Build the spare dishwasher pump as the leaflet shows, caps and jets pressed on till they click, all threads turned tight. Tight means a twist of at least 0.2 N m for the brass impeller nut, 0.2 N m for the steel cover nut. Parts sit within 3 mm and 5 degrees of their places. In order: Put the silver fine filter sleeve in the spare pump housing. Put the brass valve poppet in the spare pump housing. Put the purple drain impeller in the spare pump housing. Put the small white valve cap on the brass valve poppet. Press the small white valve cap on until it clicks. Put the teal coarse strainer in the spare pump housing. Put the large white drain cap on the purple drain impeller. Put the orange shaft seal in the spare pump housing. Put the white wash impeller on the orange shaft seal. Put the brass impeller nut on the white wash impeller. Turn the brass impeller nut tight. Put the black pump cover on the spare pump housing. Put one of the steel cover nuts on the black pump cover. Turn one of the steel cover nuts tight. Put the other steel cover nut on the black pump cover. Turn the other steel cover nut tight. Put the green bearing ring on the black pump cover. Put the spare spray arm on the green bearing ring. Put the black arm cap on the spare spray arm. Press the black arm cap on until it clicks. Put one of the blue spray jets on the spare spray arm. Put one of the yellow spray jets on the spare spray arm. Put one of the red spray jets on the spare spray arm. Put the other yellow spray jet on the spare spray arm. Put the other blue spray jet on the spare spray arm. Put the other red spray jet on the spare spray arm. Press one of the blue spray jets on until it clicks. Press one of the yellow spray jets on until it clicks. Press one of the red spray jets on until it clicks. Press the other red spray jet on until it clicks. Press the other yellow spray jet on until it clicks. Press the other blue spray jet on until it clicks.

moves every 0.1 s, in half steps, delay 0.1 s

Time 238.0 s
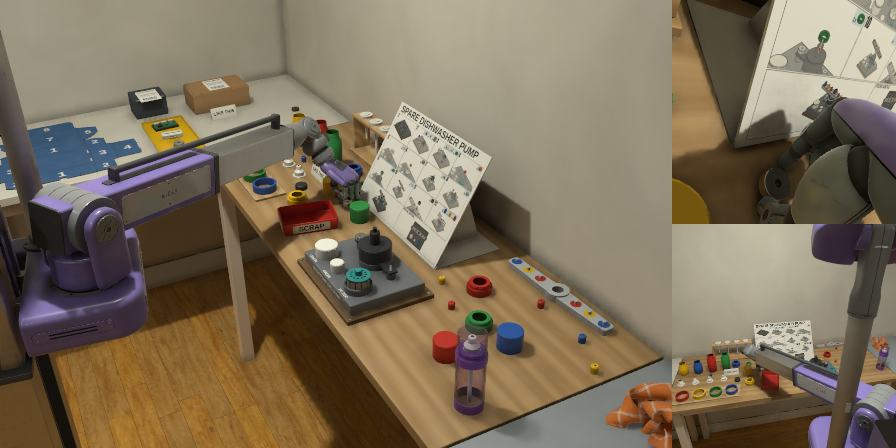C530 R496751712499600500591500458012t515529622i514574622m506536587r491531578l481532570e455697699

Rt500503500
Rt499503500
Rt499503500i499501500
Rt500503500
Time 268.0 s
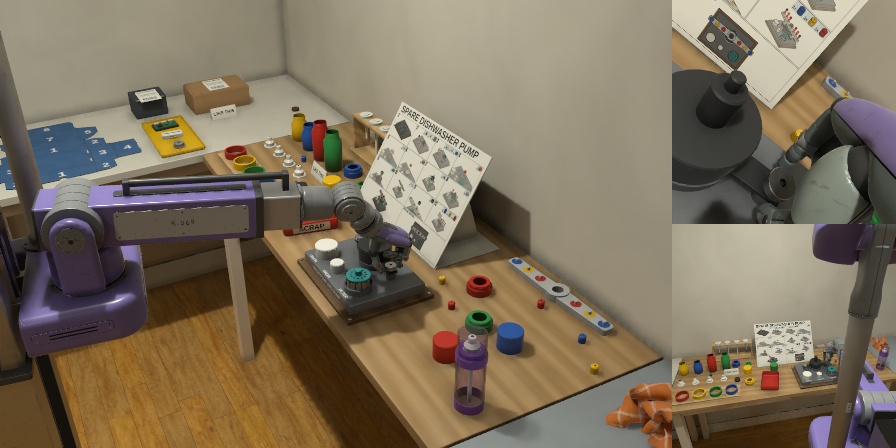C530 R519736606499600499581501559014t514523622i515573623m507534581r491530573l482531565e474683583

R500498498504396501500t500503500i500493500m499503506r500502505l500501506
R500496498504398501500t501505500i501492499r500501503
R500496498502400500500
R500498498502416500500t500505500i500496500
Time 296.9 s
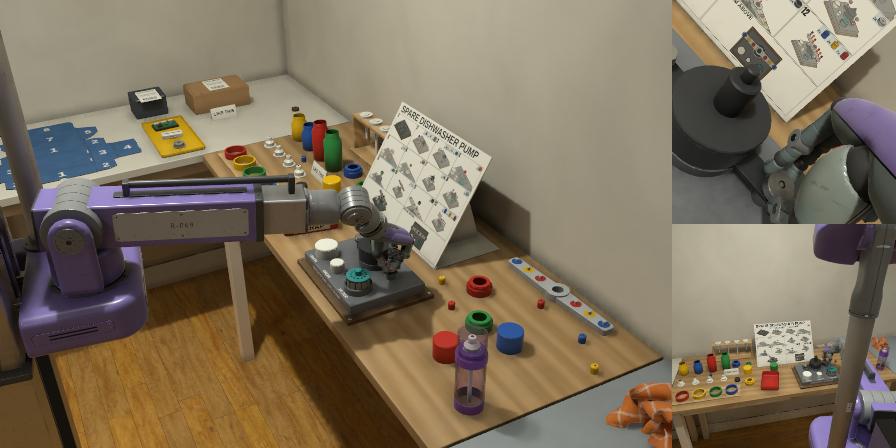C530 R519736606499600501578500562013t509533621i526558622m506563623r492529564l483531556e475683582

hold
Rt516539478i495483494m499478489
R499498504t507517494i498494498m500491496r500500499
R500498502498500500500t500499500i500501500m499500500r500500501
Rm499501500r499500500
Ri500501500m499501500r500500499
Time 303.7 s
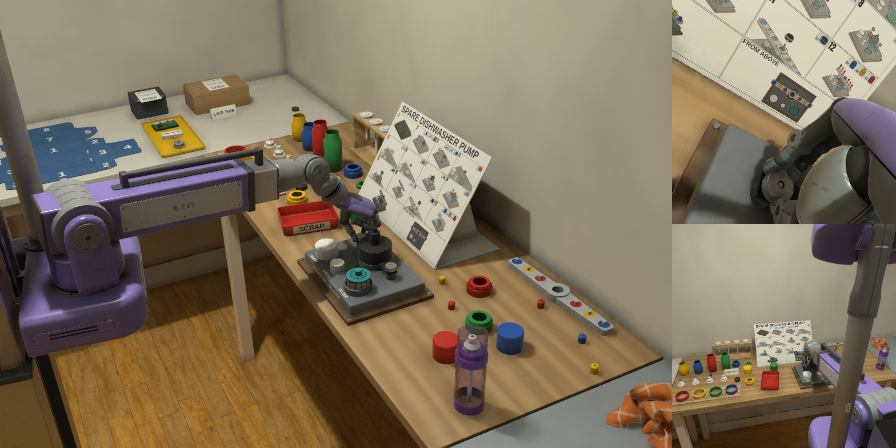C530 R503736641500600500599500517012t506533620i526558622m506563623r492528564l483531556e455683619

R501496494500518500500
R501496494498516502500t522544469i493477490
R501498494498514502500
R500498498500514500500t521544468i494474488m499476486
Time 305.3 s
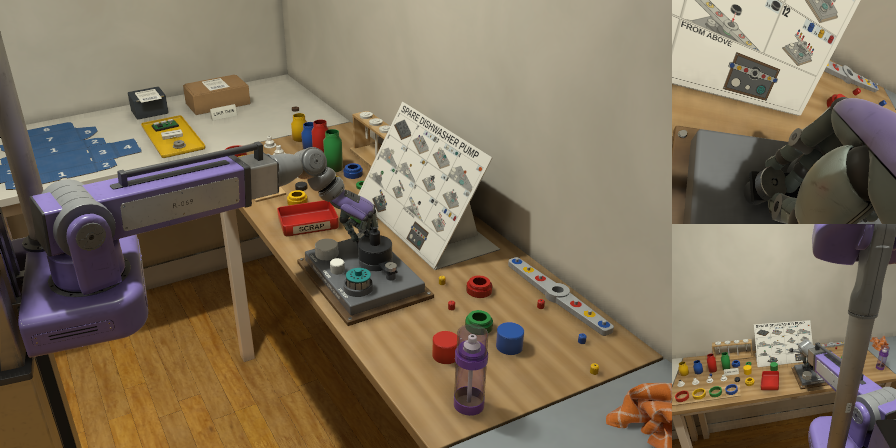C530 R503736638501600500599499485008t511534620i523563623m506553620r492528564l483531556e454684625

R499498512500500502500t499503499i501498500m497500500r500500499
R501498515t496499500i502500500m497505502r499500500
R501498513m498506503r499500500
R502498511502498502500t500499500i501500500m499507503r500500499
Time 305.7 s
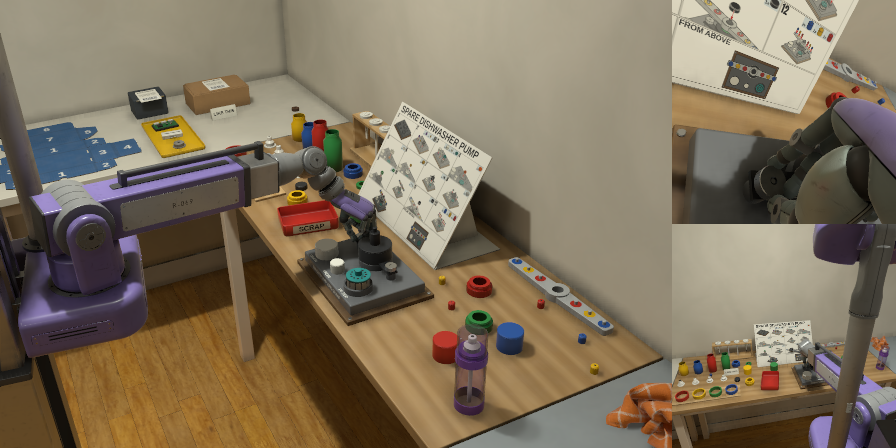C530 R503735639500600499599500484010t508533620i525565623m503551618r492528565l483531556e454683626

Rt501499499m499506502r501500500
Rt501496499i501503499m498511502
Rt504490500i500507499m500520504r500500503l500500506
Rt505489501i499512498m500528505r499502507l499500505
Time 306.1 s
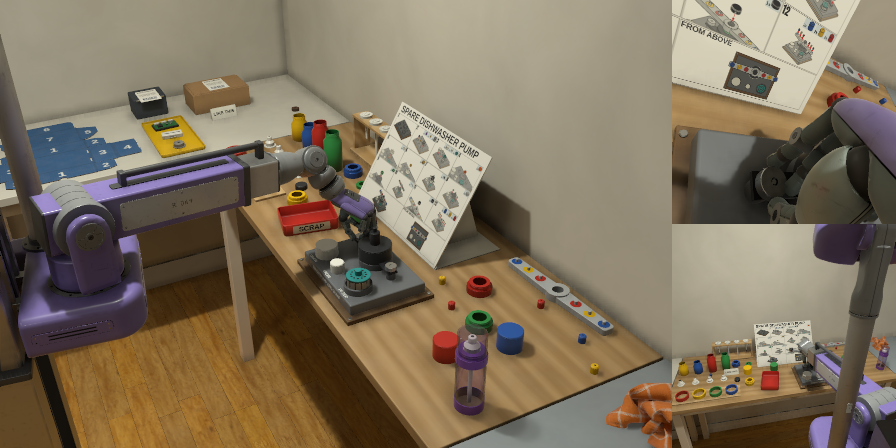C530 R503735640500600500599500485020t509529620i525569624m502559619r493528566l483531558e455683626

Rt505493502i498508499m504527504r499502507l499500509
Ri499503500m504507501r499501505l500500504
Rt502500501i499498501m503496500r499501506l500501507
Ri500497501m501492500r500501503l500502504
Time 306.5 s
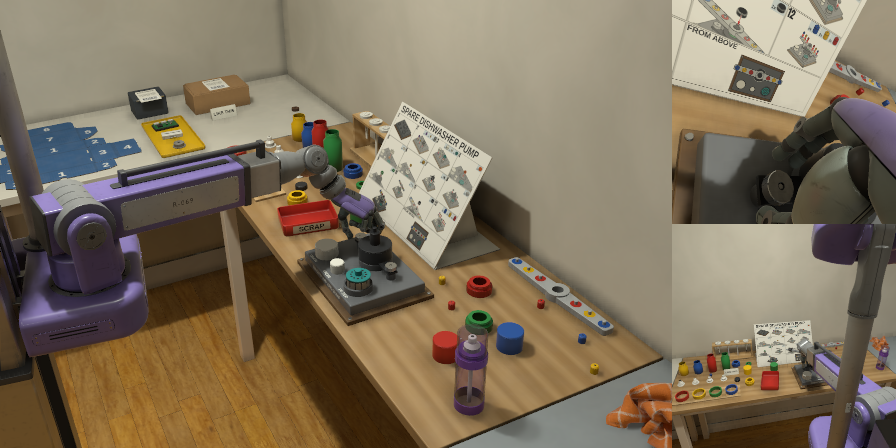C530 R503736641499600500599501485040t514521622i524576623m506578623r491530574l482531565e455683627

Ri500497500r500501503l500502504
Rr500501502
hold
R499498496l500500501
hold
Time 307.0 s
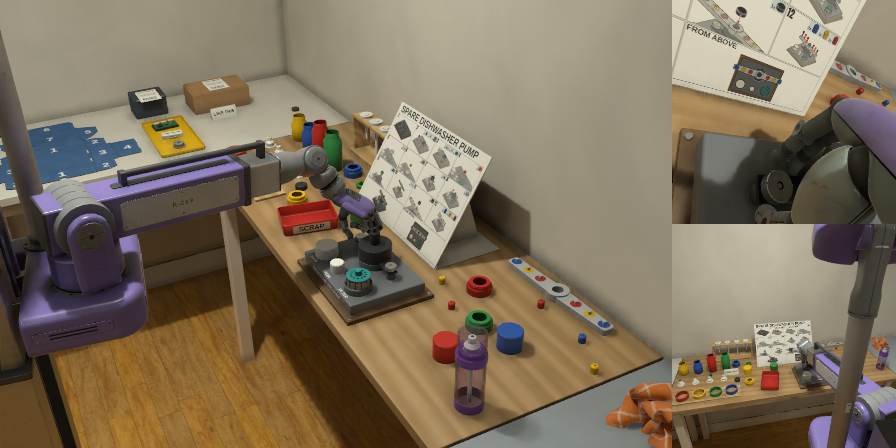C530 R503736641499600500599501485036t514522622i524573623m506573623r491531578l482533569e455683627

Rl500500501
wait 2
R500488498t501497500i500504500m500503500l500500501
R500478498t501496500m500504500
R498472498
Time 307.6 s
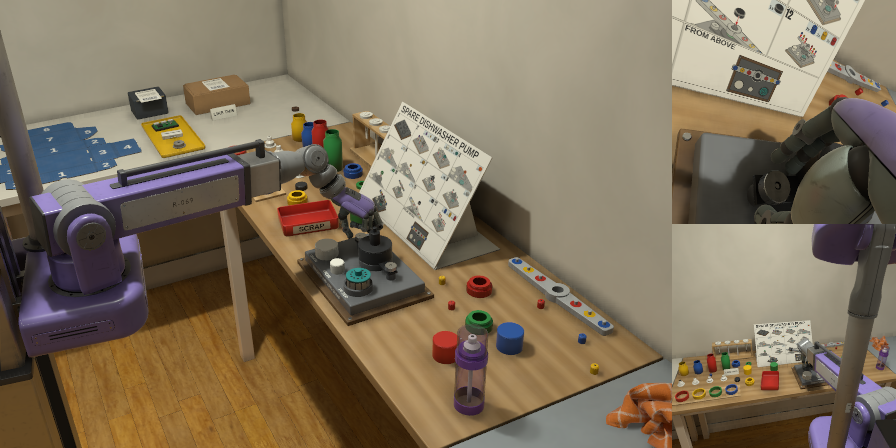C530 R504734640499600500599501485041t515520622i524575623m506576623r491532578l482532570e455681627

R498478498
R498486498i500501500
hold
hold
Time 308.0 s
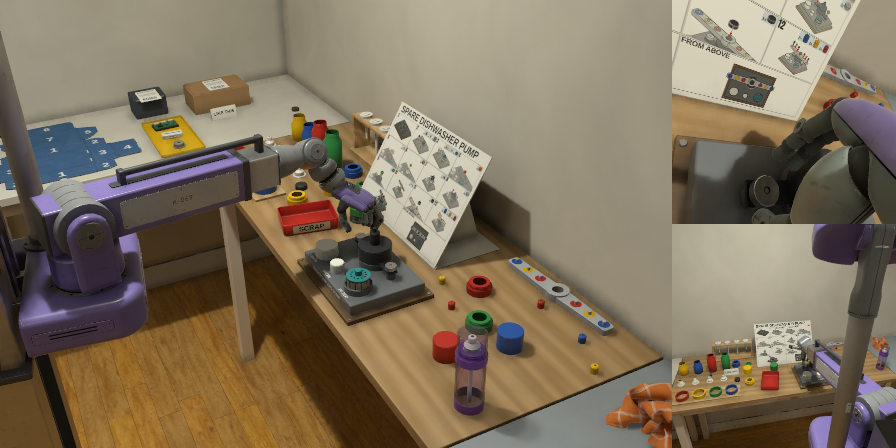C530 R503731640499600500599501485044t515518622i524577623m506577623r491532578l482532570e455679626

R500498498
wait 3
Rt499497501i499504500m500496499
Rt500489502i497513500m499487496
Rt500480501i495521497m499470481
Rt500477500i494521496m500468472
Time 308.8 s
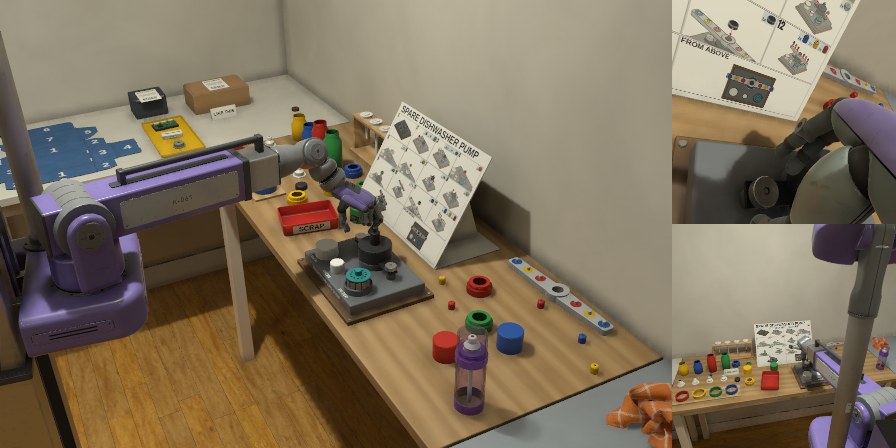C530 R503731640499600500599501485053t515508624i521590623m505562617r491532578l482532570e455679626

Rt500482498i495514496m501476475
hold
Rm501494492
Rm500497493
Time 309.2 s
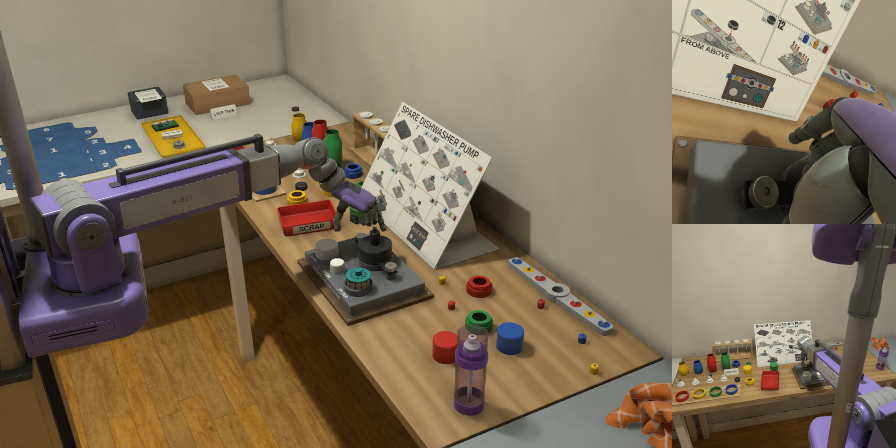C530 R503731640499600500599501485065t515490622i516603619m506538592r491532578l482532570e455679626

R498494498
R501474496
R501452494500498500500
R505442485500486500500
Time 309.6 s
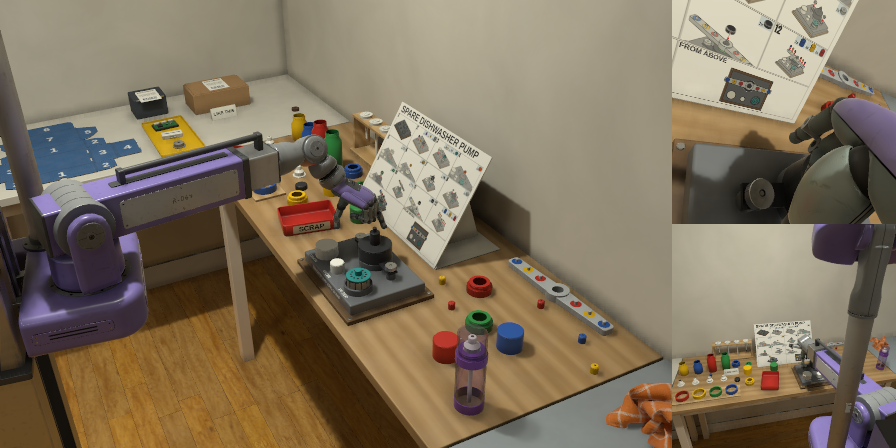C530 R504726640499600500599501486065t515490622i516603619m506537587r491532578l482532570e455675626

R510446472500472500500
R521462451500458500500
R529476435500452500500
R533486425502448498500
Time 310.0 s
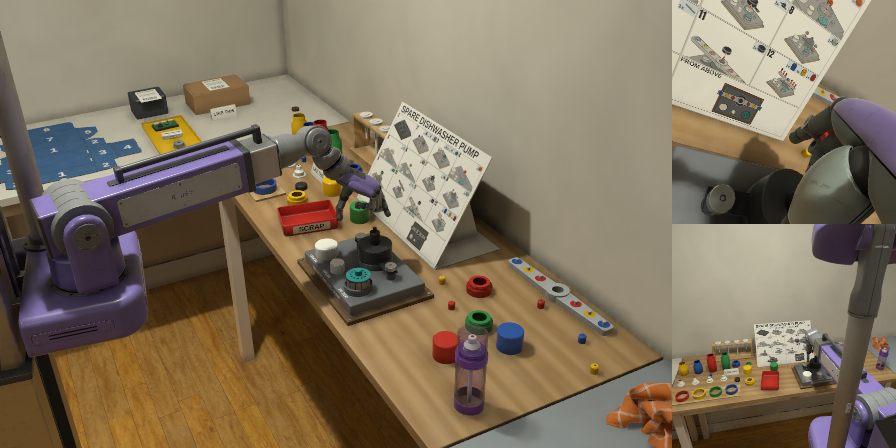C530 R507718632499600499599501512065t515490622i516603619m506537587r491532578l482532570e459669613

R533494423502448498500
R533498423500450500500
R533502423500450500500
R531510427500448500500
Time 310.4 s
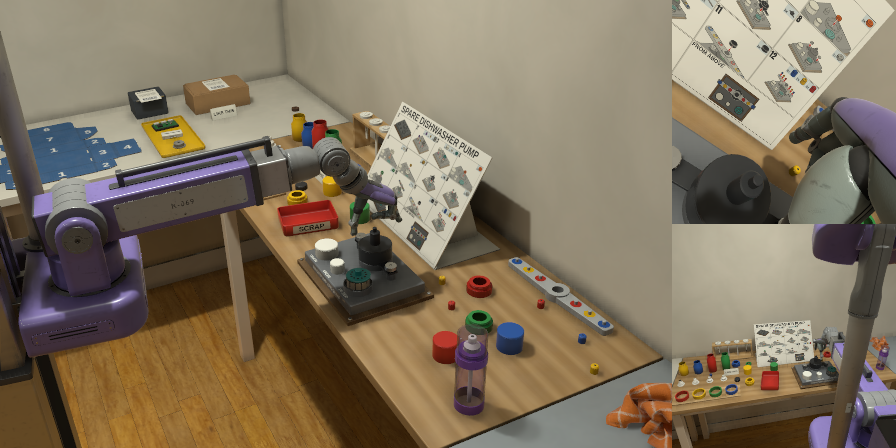C530 R514717617499600500589501546065t515490622i516603619m506537587r491532578l482532570e468668594

R527524432500450500500
R521536449500458500500
R513546470500468498500
R503550486500480500500
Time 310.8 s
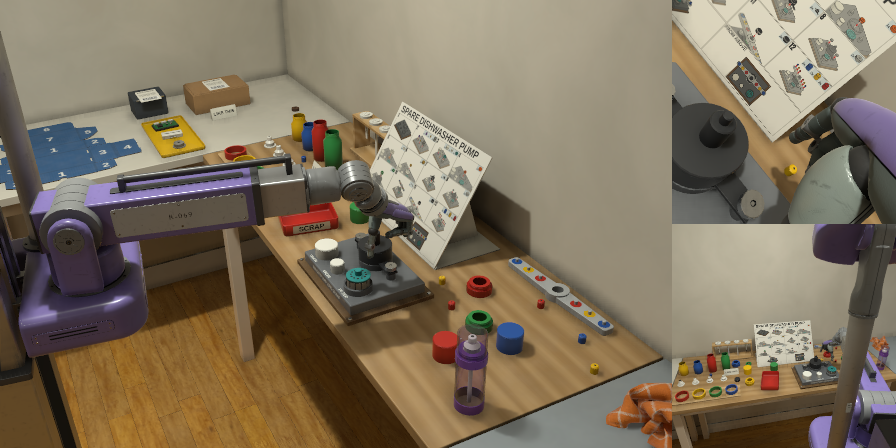C530 R519724606499600500571500570065t515490622i516603619m506537587r491532578l482532570e477674580

R499548494
R498530498
hold
hold
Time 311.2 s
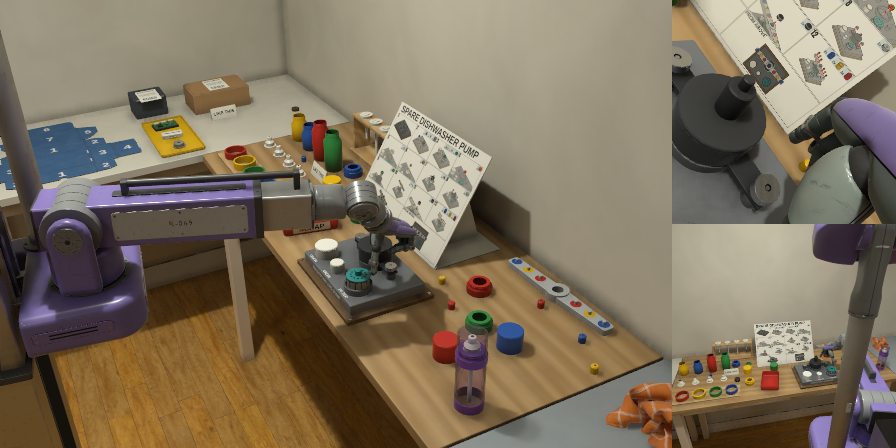C530 R519731606499600500569501573065t515490622i516603619m506537587r491532578l482532570e478680579

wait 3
R500498500
R500498502
hold
hold
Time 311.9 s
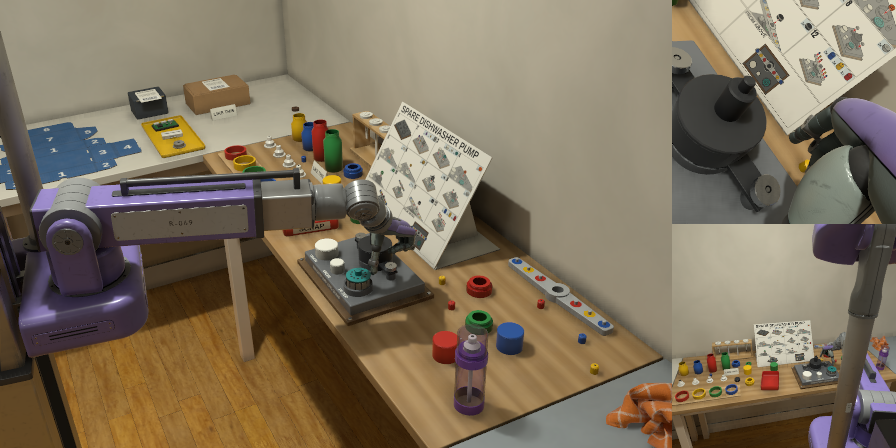C530 R519731606499600500569501573065t515490622i516603619m506537587r491532578l482532570e478680580

R498498498
hold
Rm500500501
Ri502500500m499505511
Ri505500500m499524528
Ri507500500m499545532
Rm501554524
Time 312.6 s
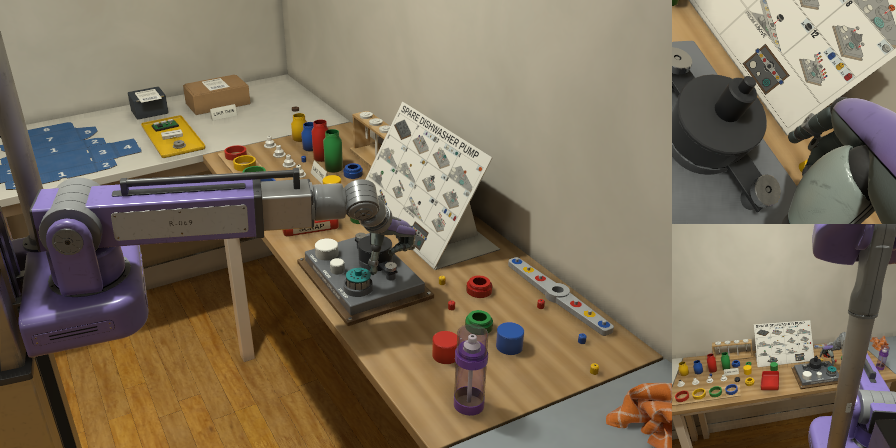C530 R519731606499600500569501573071t515490622i519603619m505549607r491532578l482532570e478679580

Rm501546509
Rm501528501
hold
hold
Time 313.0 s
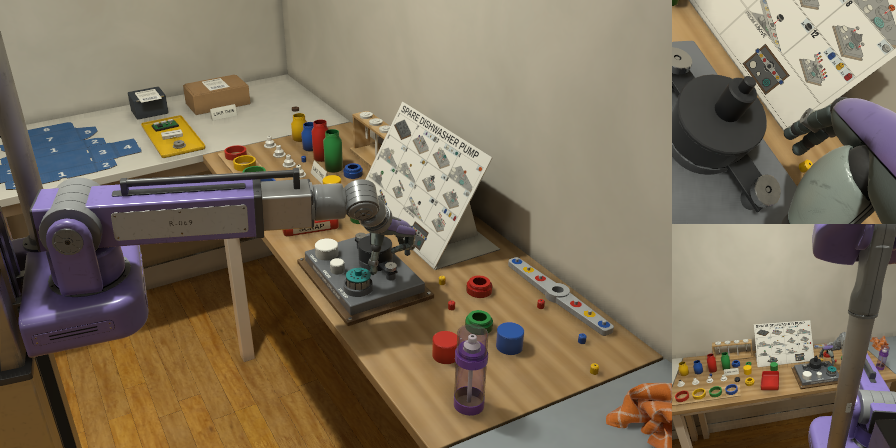C530 R519731606499600500569501573093t515490622i523603619m506603623r491532578l482532570e478680580

Rt500504500i500479504m500496500
Rt500507500i500476504m500491500
Rt500510500i500476503m500489500
Rt500511500i500490500m500489500
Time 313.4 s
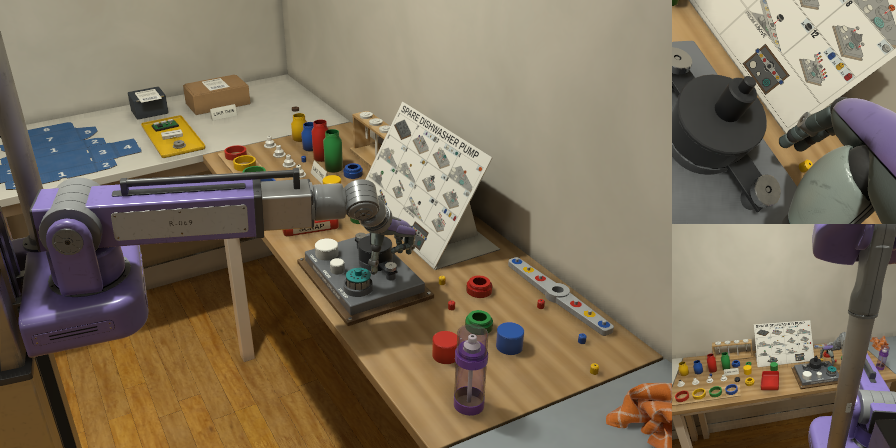C530 R519731606499600500569501573081t515495622i523584623m506599622r491532578l482532570e478680580

Rt500511500i500494500m500489500
Rt500511500i500497500m500489500
Rt500511500m501489500
Rt500509500m501489500
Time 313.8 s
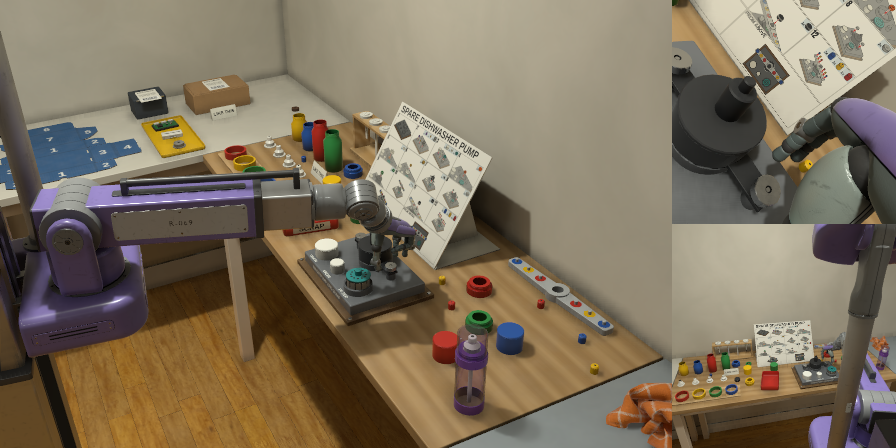C530 R519731606499600500569501573056t515508622i523575623m506585623r491532578l482532570e478680580

Rt500509500m500495500
Rt500508500m500495500
Rt500498500i500499500m500499500
Rt500503499i500496500m500496500r500499498l501500499
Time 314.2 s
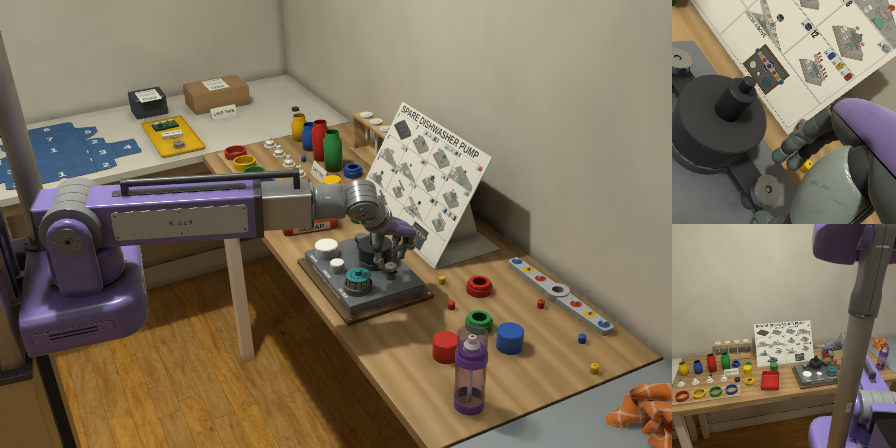C530 R519731606499600500569501573041t515519622i523574623m506577623r491532578l482532570e478680580

R498504498t500498500i501500500m500498500r500500499l501500501
R498510498t500502500i500501500
R500514498t500502500l500500501
R500512498t500505499i499497500m500498500l500500499
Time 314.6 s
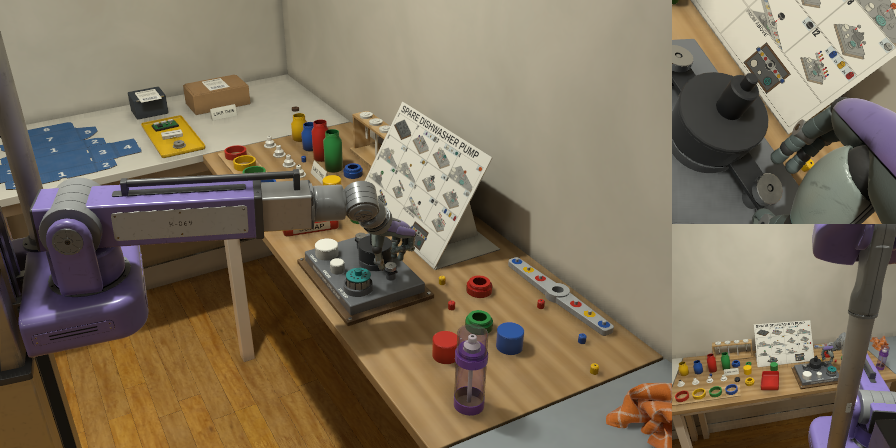C530 R519733606499600500569501573041t515518622i524574623m506574623r491532578l482532570e478681580

R498512498t500501500i500499500m500499500l500500501
R498512500t500503500i500497500m500496500l500500501
R498508500t500504500i500496500m500496500
Rt500504500i500496500m500496500
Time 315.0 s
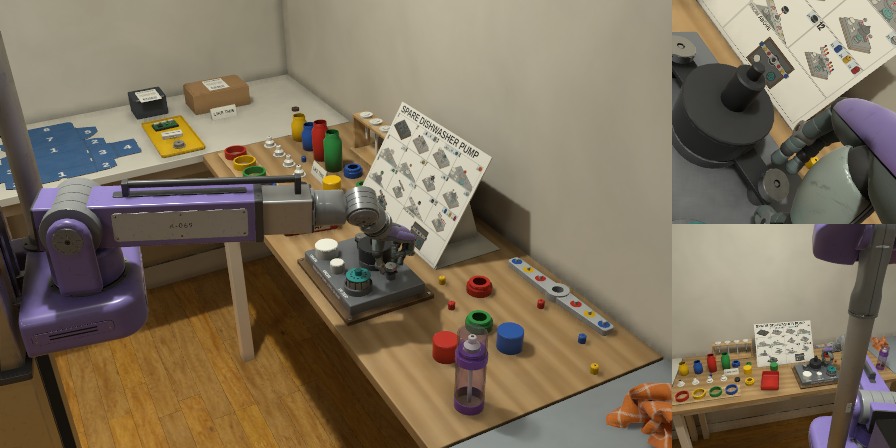C530 R519735606499600500569501573035t515522622i523571623m506572623r491532578l481532570e478683580

Rt500504500i500496500m500496500
Rt500503500i500496500m500496500
Rt500503500i500496500m500496500
Rt499503500i500496500m500496500
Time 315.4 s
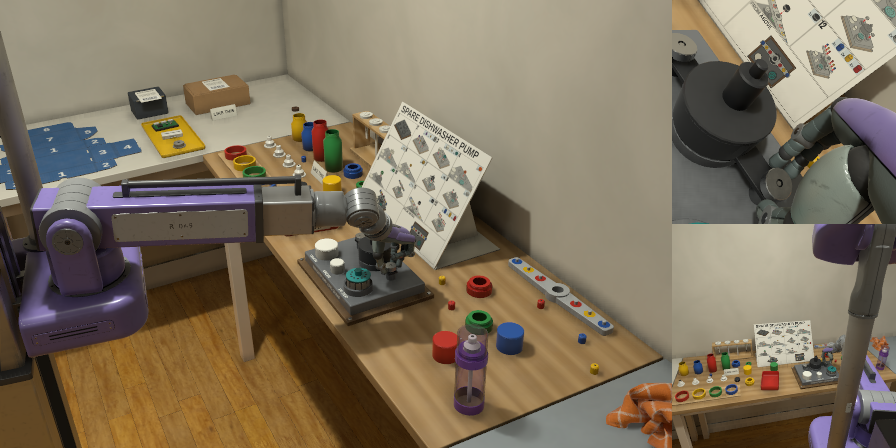C530 R519736606499600500569501573025t516526622i523566623m506566623r491532578l481532571e478683580

Rt499504500i500501500m500496500
Ri500501500m500501500
Rt500504500m500501500
Rt501504499i500495499m500496499l501500500
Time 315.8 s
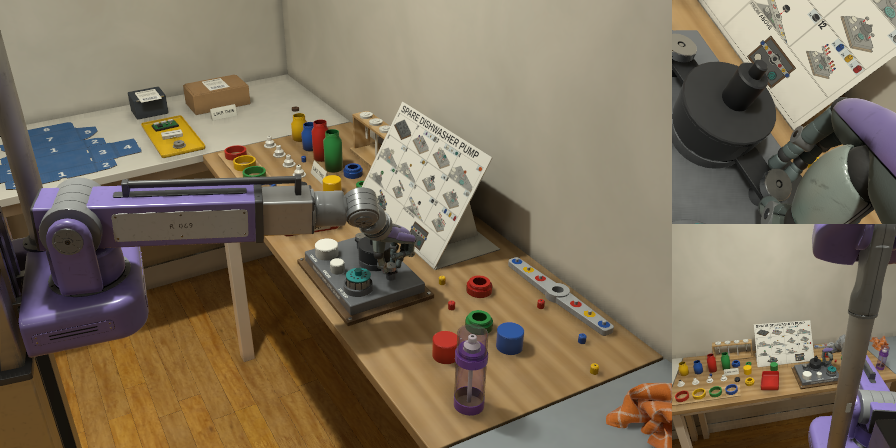C530 R519736606499600500569501573021t515530622i524567623m506566623r491532578l481532571e478683580

Rt501509497i499492499m500492498r500499496l501500497
Rl502499496
Rt501510497r500499496
R498498498500504500500t502519493i499489497m499489495r500499496l502500496
R498498498500512498500t504530486i498483495m499483492r500499496l502500496
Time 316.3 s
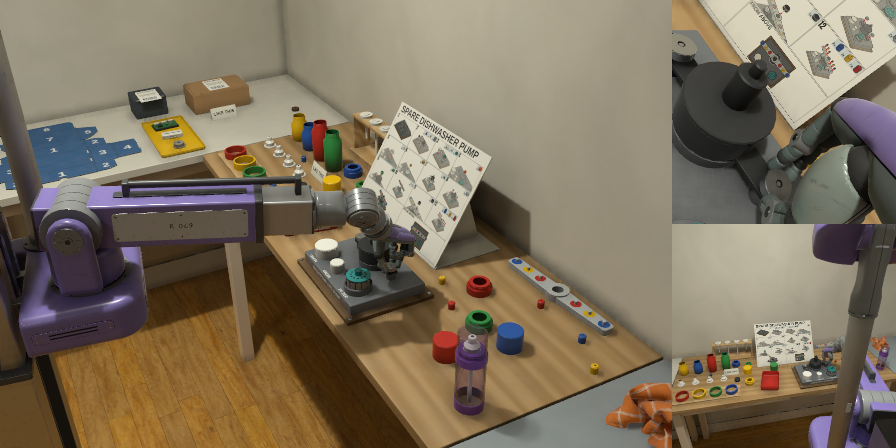C530 R519736606499600500569501573018t515530622i524564623m507564623r492531574l483531567e478683580

R498498498500518498500t504532484i497481494m499482491r500499496
R498498498500520500500t505533483i496481494m499482491r500499496l501499496
R498498498500520500500r500499496l500499496
R498496500500520500500r500499496
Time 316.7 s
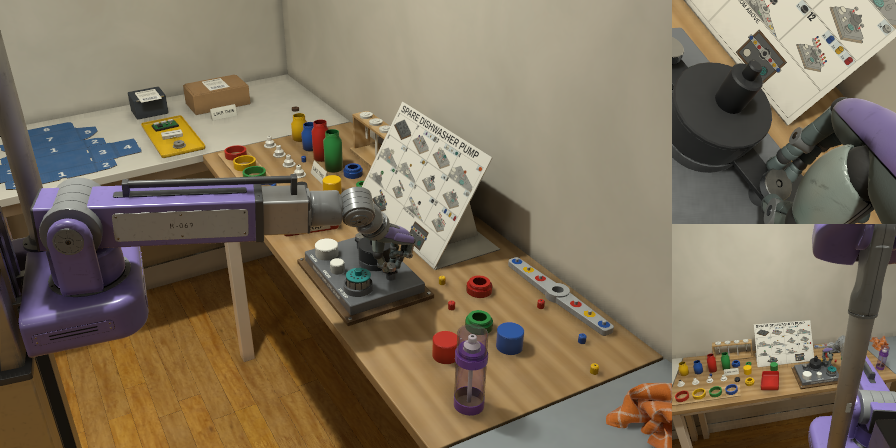C530 R519736606499600500577500564016t513531621i523563623m507563622r492529570l483530561e475683581

R498498498500520500500t508535482i497479494m498480491r500499496l500500498
R500498498500518500500t510538478i497477492m497477489r500500496l501501498
R498498498500520500500t511542474i497475491m496475487r500500496
R498498500498520500500t512544471i497474490m494474485
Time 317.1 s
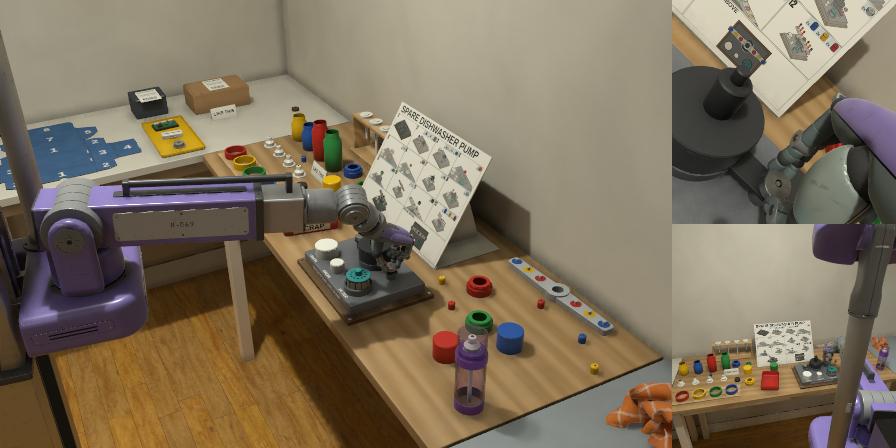C530 R519736606499600500585500553016t512531621i522562623m510563623r492529566l483531558e473683584

R498498498498520500500r500500497
R498498498500520500500
R498498498500520500500
R498498498500520500500
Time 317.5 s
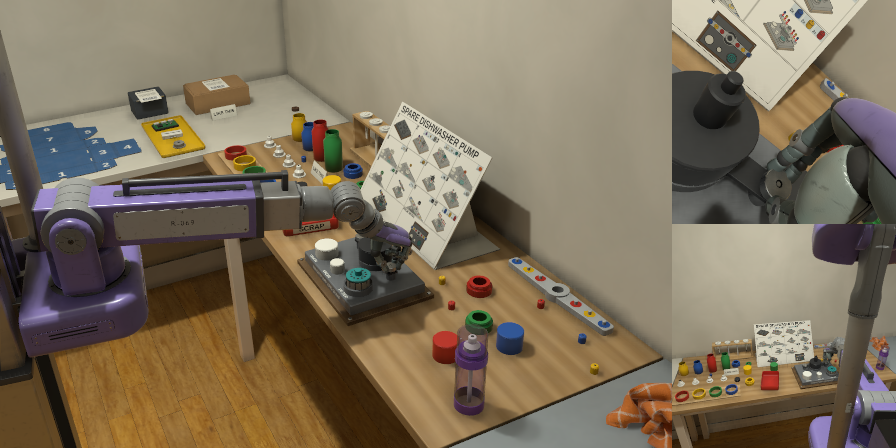C530 R519736606499600500591500541014t509532621i523562623m507562623r492529564l483531557e471683586

R498496498500518500500t516544471
R498498498500514500500
R498498498498510500500t518544470m498474485
R498496498498508500500
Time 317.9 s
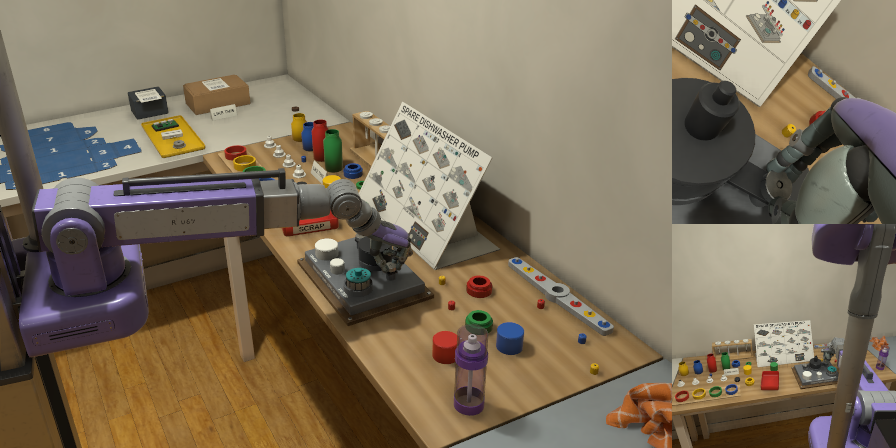C530 R519736606500600500595500531014t507533621i523561623m507563623r492529564l483531557e469683588

R499496496500506500500t520544470
R499498496500508500500
R499498496500508500500
R498498498500508500500
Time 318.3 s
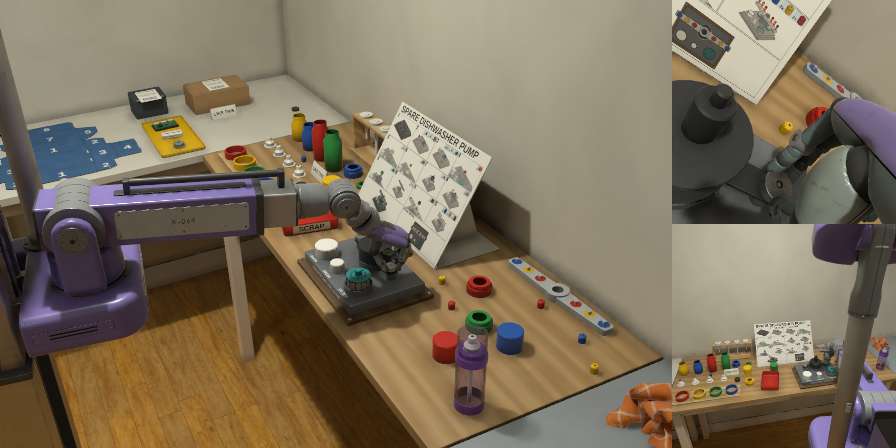C530 R519736606500600500596500526013t509533621i524562623m506561622r492529564l483531557e469683589

R498496502500508500500t519543470i495472489m500480489
R498496502500508500500
R498498502500508500500
R499498504500508500500i493470488m501484491
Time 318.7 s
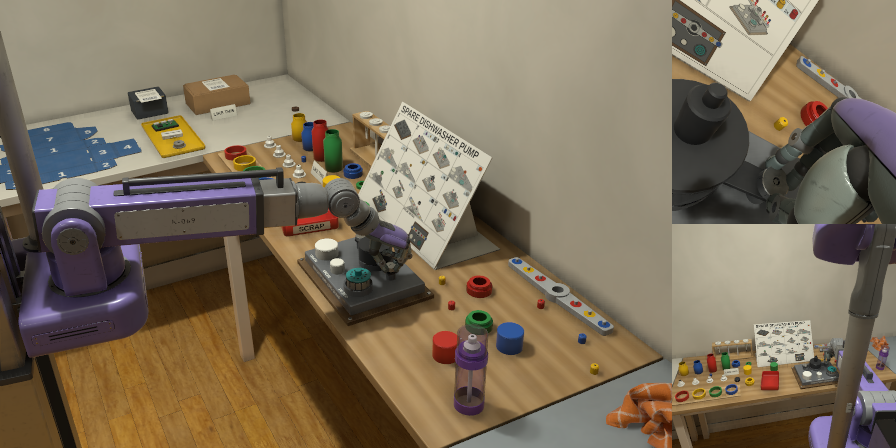C530 R519736605500600500598500522011t511534620i526563623m504556621r492529564l483531557e468683589

R499496504500510502500
R499496504500516502500
R499498504500518500500t519543469i493470487
R498498500500500500500
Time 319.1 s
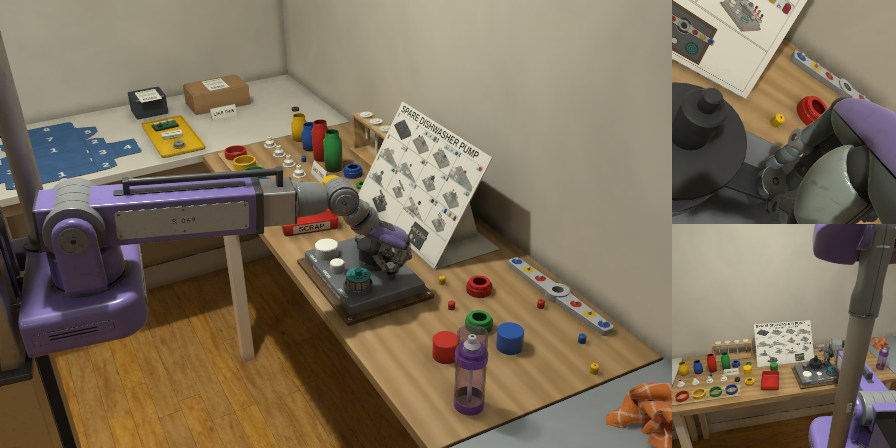C530 R519736605499600500599501514011t510534620i526562623m505557621r492529564l483531557e468683591

hold
hold
Ri493468486
hold
Rt518541473i493471488m500486492
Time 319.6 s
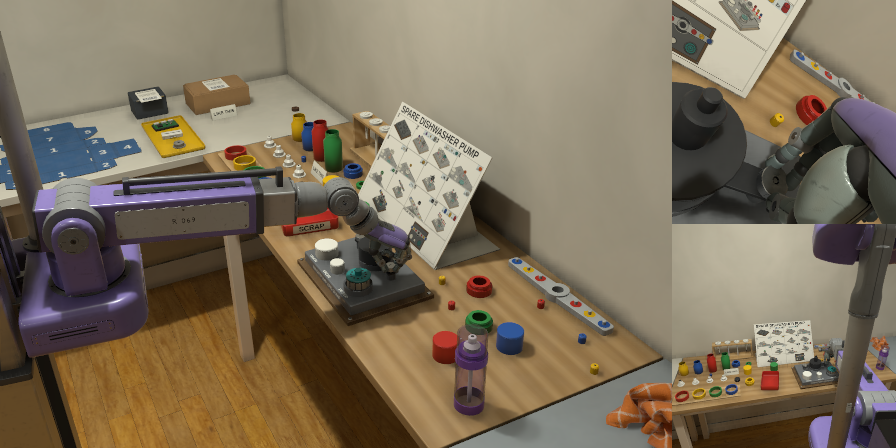C530 R519736605500600500599500517011t511534620i526563623m505557621r492529564l483531557e468683590

R499498504t509520492i496486497m500493497r500500499
R500498508t500499500i499500500m501501500r499500500l499500500
R500498510i499501500r499500500l499500500
R498498508500500500500m501502500r500500499l501500500
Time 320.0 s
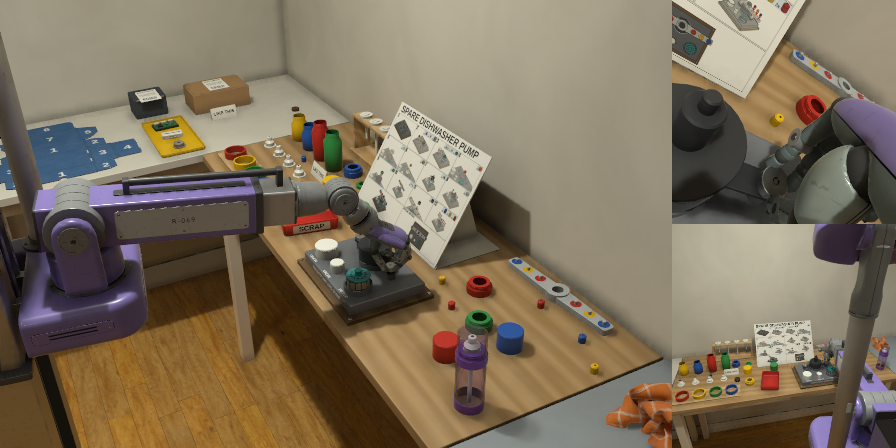C530 R519736605500600500599501516015t509531621i526564623m504558621r492529565l482531556e468683591

Rt502501500i500502500m501501500r501500500l501500500
Rt503500500i500503500m501501500
Rt504496500i500506500m501505500r500500502l500500502
Rt506491500i499508500m501511501r499501505l500500505
Rt507490500i498508499m502515500r499501506l500501510
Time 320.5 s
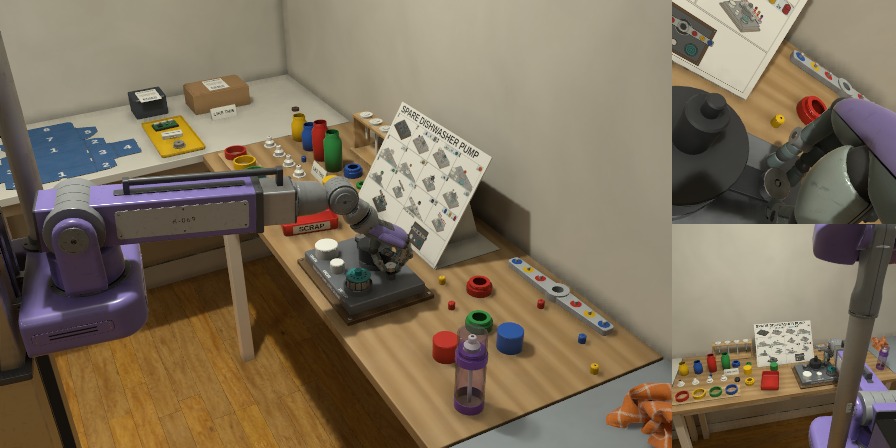C530 R519736606500600500599500516023t511528621i526569623m505563622r493529566l483531557e468683591

Rt503494501i498504500m502513501l500500506
Rt501499501i499501500m501504501r499502505
Ri499499500m500498501r499502505l500500505
Rr500501503
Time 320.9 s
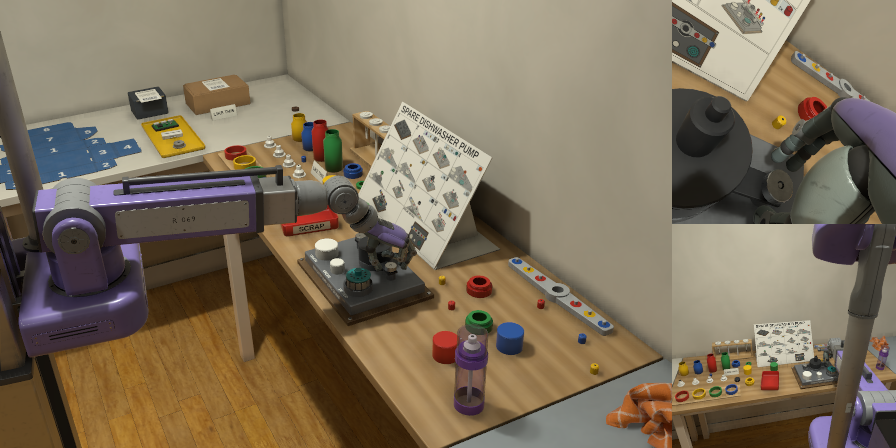C530 R519736606500600500599500517039t515521622i524574623m506576623r491530573l483531564e468683592

Ri500499500r500501503
Rr500500502l500501502
R500496498t500498500i500502500m500502500l500501502
R500486498t500496500i500504500m500504500l500501502
R498476498l500501502
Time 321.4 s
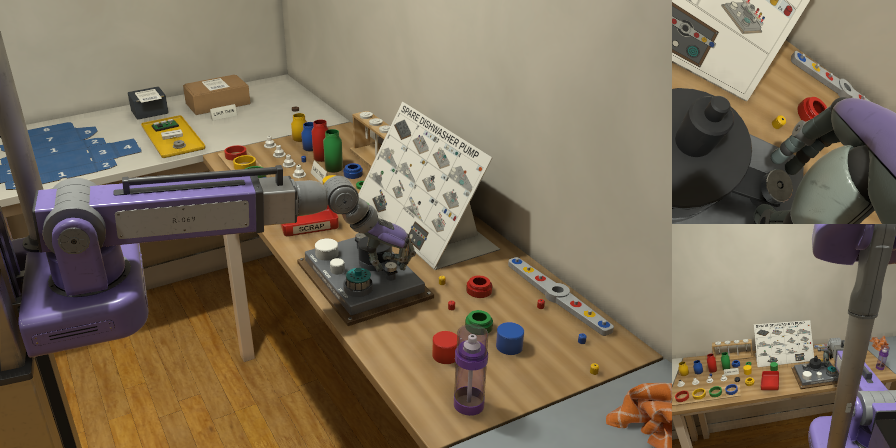C530 R519735606499600500599501517038t515521622i524574623m506574623r491531578l482531569e468682592

R498474500
R498480500
R500488500
R500494498
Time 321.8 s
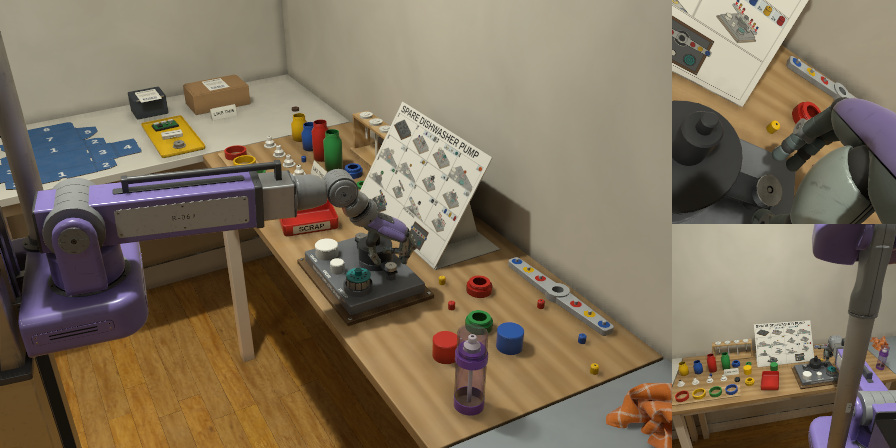C530 R519731606500600500599501517044t515518622i524577623m506577623r491531578l482532570e468679592

hold
R498498498
hold
Rt500499500i500503500m500498499
Rt500492502i498510500m499488495
Rt500482502i495519498m499474485
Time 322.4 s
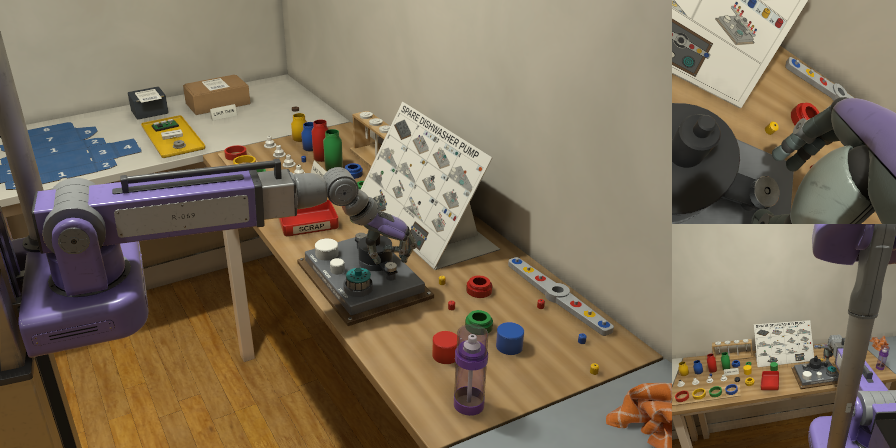C530 R519731606500600500599501517045t515517622i524579623m506576623r491531578l482532570e468679592

Rt500476500i495522496m500465471
Rt500480498i494516495m501472471
Rm501485480
Rm501495490
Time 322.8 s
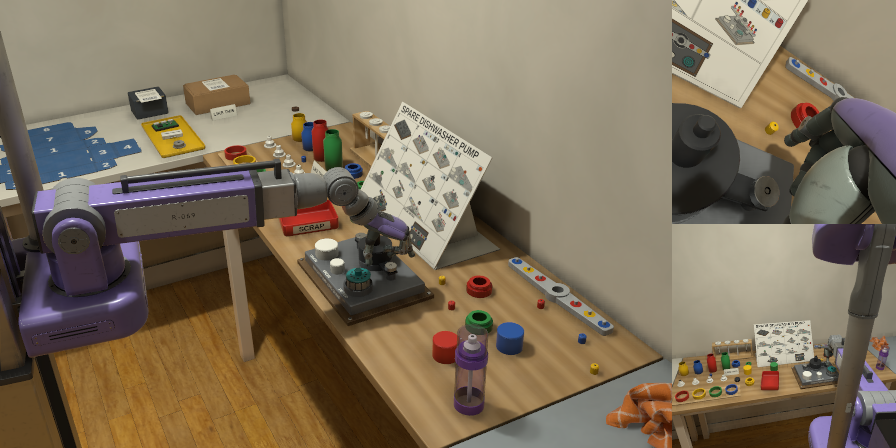C530 R519731606500600500599501517062t515493623i517602619m506539593r491531578l482532570e468679592

hold
Rt500501500i500499500
R497480503500502500500t500505500i500496501
R494456511500506500500t500508500i500493502
